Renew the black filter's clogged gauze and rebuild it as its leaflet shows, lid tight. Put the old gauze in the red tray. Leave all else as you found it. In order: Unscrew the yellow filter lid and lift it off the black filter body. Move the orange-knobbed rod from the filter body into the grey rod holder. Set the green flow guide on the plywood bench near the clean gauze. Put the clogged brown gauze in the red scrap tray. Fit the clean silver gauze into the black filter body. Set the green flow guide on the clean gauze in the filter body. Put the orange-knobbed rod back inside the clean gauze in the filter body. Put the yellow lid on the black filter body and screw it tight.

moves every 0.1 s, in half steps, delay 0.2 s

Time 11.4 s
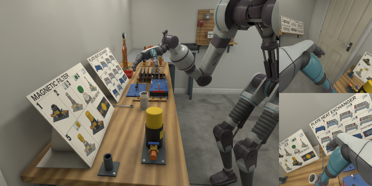C522 R505561504476551417409518537119t521486652i530630654m506630655e619606582 L578551332424557531549520585119t521513652i530370654m506370654e703598394

hold
B500501500
B501505500
B502511500
B503517500
B503523500
B504527500
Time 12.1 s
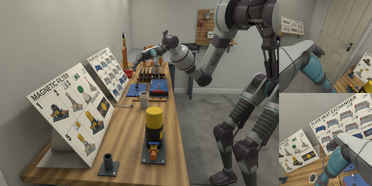C522 R506561503476551417409518537119t521486652i530630654m506630655e619606580 L579550331424557531549520585119t521513652i530370654m506370654e703598392

B505531500
B505533500
B506536500
B506537500
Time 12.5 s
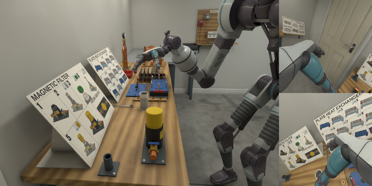C522 R507561492476551417409518537119t521486652i530630654m506630655e620606569 L580551319424557531549520585119t521513652i530370654m506370654e705598381

B506538500
B506538500
B506537500
B505535500
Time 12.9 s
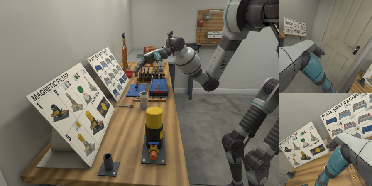C522 R509561476476551417409518537119t521486652i530630654m506630655e622606554 L582551304424557531549520585119t521513652i530370654m506370654e707598366

B505531500
B504528500
B504523500
B503519500
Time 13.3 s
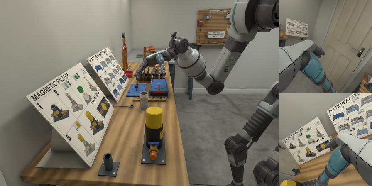C522 R511561461476551417409518537119t521486652i530630654m506630655e624606539 L584551289424557531549519585119t521513652i530370654m506370654e709598351

B502513500
B501508500
hold
hold
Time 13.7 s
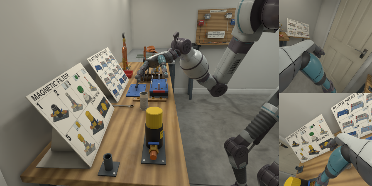C522 R512561453476551417409518537119t521486652i530630654m506630655e625606531 L585551281424557531549519585119t521513652i530370654m506370654e710598343

hold
hold
hold
hold
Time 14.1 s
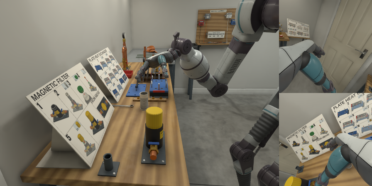C522 R512561453476551417409518537119t521486652i530630654m506630655e625606531 L585551281424557531549520585119t521513652i530370654m506370654e710598342

Ri499500500m500495500
Ri496500500m500471496
Ri494500499m501438475
Ri493500499m502437452
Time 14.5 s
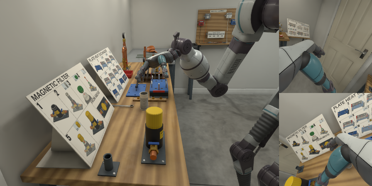C522 R512561453476551417409518537119t521486652i530630654m506629654e625606530 L585551280424557531549520585119t521513652i530370654m506370654e710598342

Rm502459448
Rm502484468
Rm501496489
Rm501498493
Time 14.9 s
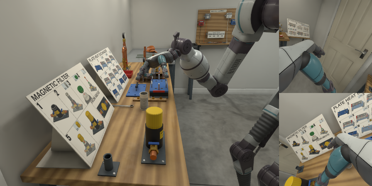C522 R512561453476551417409518537088t521486652i522629653m507559609e625606530 L585551280424557531549520585119t521513652i530370654m506370654e710598342

hold
hold
hold
hold
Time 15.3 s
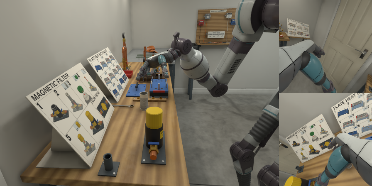C522 R512561453476551417409518537085t521486652i522630653m509554593e625606530 L585551280424557531549520585119t521513652i530370654m506370654e710598342

Re494486535
Re486472565
Re483464578
Re482464573
